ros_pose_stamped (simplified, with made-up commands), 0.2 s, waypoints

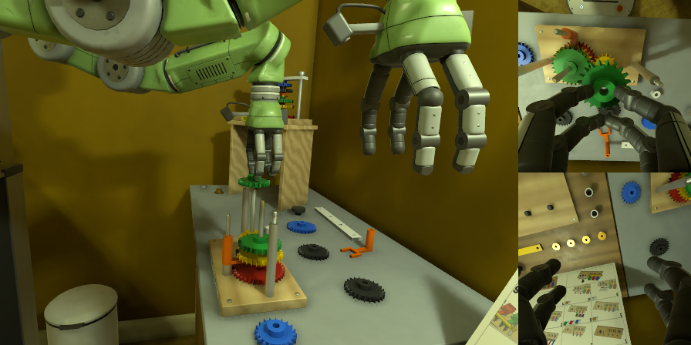R 485 -305 304, 9 -2 -100, 21 98 0, 100, tips 18 -58 146, 18 58 146, -18 58 146, -18 -58 146. L 422 33 209, 3 0 -100, -1 100 0, 20, tips 18 17 147, 18 -19 146, -18 -5 142, -18 6 142. Base. Camera 250 -573 335, 25 95 -20, 97 -25 5
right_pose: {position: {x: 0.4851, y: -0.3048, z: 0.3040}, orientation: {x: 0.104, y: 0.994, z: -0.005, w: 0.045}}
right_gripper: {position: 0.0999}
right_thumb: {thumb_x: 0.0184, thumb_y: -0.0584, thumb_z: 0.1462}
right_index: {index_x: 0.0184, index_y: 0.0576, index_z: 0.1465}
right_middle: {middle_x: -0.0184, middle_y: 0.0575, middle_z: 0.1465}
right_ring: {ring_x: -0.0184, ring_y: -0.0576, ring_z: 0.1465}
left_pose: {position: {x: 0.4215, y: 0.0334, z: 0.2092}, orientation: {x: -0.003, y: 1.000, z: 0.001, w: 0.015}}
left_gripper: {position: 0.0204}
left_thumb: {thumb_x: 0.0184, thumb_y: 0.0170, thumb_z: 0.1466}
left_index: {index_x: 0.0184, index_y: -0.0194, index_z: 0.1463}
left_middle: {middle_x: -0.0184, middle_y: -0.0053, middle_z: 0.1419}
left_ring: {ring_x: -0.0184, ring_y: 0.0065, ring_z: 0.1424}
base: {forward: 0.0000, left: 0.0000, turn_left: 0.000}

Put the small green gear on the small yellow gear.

right_pose: {position: {x: 0.4849, y: -0.3048, z: 0.3041}, orientation: {x: 0.104, y: 0.994, z: -0.006, w: 0.045}}
right_gripper: {position: 0.1001}
right_thumb: {thumb_x: 0.0184, thumb_y: -0.0580, thumb_z: 0.1459}
right_index: {index_x: 0.0184, index_y: 0.0575, index_z: 0.1470}
right_middle: {middle_x: -0.0184, middle_y: 0.0575, middle_z: 0.1470}
right_ring: {ring_x: -0.0184, ring_y: -0.0575, ring_z: 0.1470}
left_pose: {position: {x: 0.4223, y: 0.0338, z: 0.2077}, orientation: {x: -0.008, y: 1.000, z: 0.002, w: 0.015}}
left_gripper: {position: 0.0058}
left_thumb: {thumb_x: 0.0184, thumb_y: 0.0025, thumb_z: 0.1411}
left_index: {index_x: 0.0224, index_y: 0.0016, index_z: 0.1383}
left_middle: {middle_x: -0.0184, middle_y: 0.0019, middle_z: 0.1386}
left_ring: {ring_x: -0.0184, ring_y: -0.0013, ring_z: 0.1390}
base: {forward: -0.0001, left: 0.0000, turn_left: 0.000}
